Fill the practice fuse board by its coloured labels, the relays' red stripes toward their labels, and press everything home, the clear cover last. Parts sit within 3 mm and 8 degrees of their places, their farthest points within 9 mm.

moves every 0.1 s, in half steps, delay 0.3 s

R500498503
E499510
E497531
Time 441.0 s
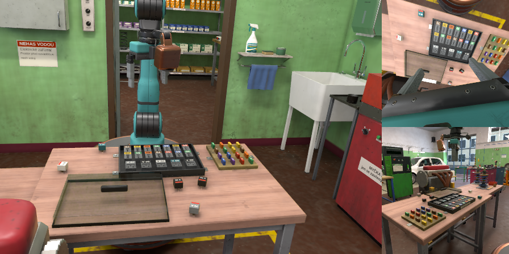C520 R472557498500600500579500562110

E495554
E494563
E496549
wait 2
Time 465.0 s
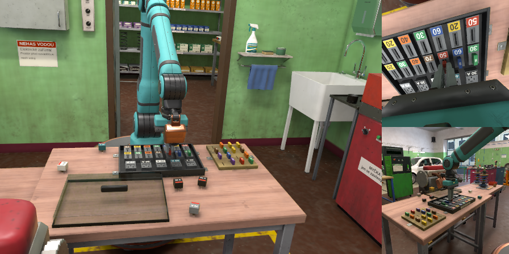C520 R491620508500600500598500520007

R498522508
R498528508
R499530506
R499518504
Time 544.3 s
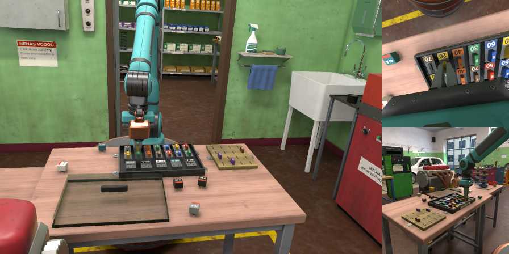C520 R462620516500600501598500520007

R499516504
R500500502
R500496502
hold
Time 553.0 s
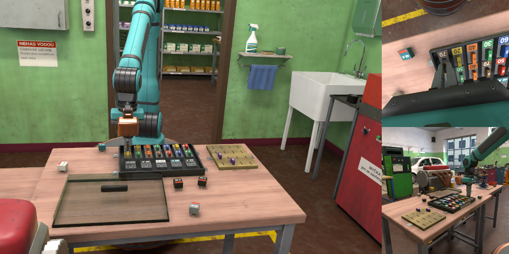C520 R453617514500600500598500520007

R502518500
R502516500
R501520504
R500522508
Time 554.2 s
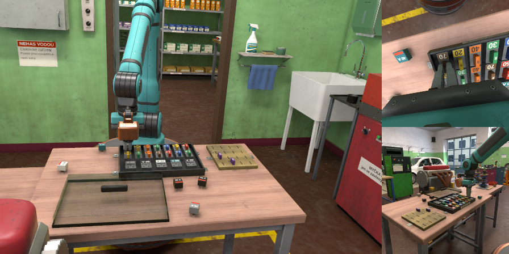C520 R453621514500600500598500520007

hold
R502496502500500500515
hold
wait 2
R502488500
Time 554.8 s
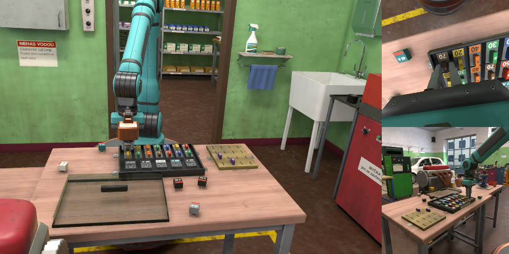C520 R453621514500600500598500520022

R504470499
R520458480500510500500
R549458451500526500500
R575468421500550500534
R592480403500576500500
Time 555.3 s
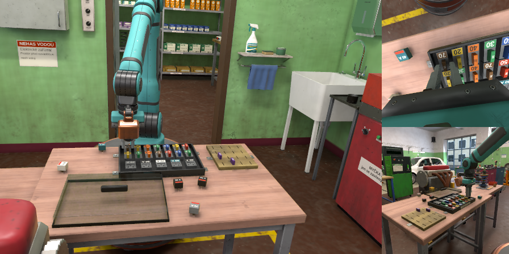C520 R454618513500600500598500519022

R600488394500594498500
R602492394500604498500
R603494393500608498500
R603496393500610500500
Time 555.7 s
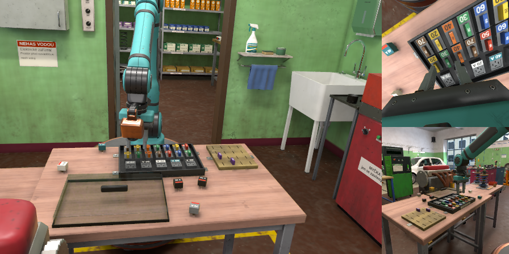C520 R466614499500600500599500485056

R604496393500612500500
R603498391499612498500
R598498397499602499500
R591500406498586499500
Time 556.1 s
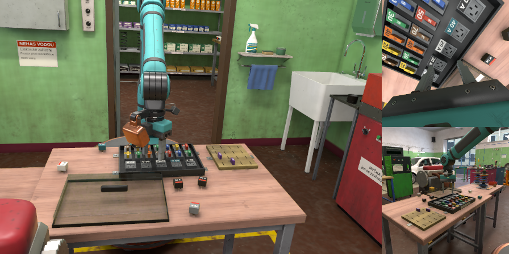C520 R483614482500600501573501432056

R572508426498562499500
R549518451498536499500
R525520474498518499500
hold
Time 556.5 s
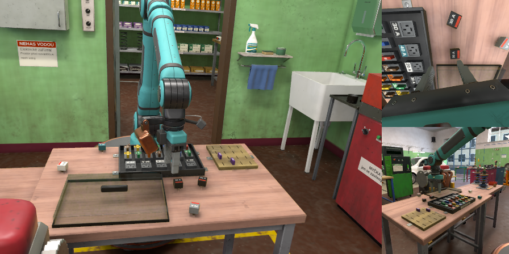C520 R497614466500600500531500405056

R505504497500502500500
hold
hold
hold
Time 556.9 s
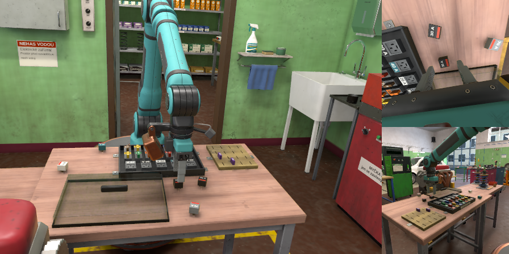C520 R500617463500600500523500403056

R501508506500500500484
R500520510
R500530510
R499534506
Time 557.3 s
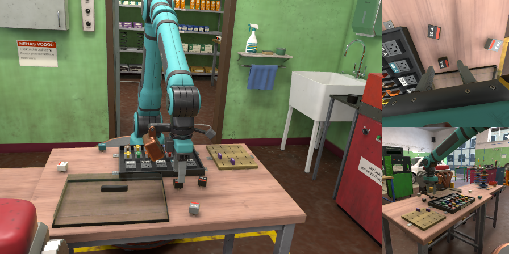C520 R501617463500600500523500403044

R499528504
R500520502
R501510502
hold
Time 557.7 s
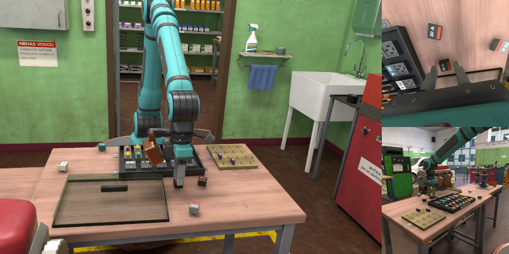C520 R501623463500600500523500403040

hold
R500498502500498500460
hold
hold
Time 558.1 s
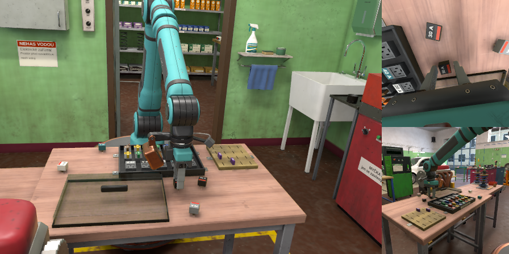C520 R501624463500600500523500403040

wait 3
R501488504
R502478509498498500500
R504474516498486500500
R507478522500472500500
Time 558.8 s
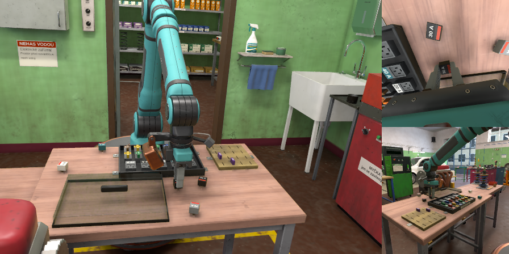C520 R501624463500600500524500403024

R508484525500452500500
R508488528500434500500
R509486531500416500500
R509486536500402500500
